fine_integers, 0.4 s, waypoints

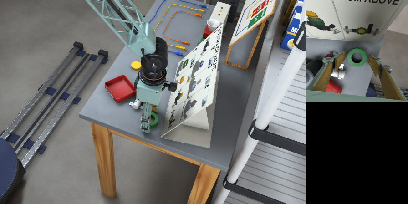R 878 297 23, 0 0 -100, 8 -100 0, 88. Camera 1111 -442 1083, -18 60 -78, 93 36 6
87803,29735,2271,-31390,-1250,-27,8766

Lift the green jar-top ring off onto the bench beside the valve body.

87147,30887,6433,-31336,-1251,-1170,8763
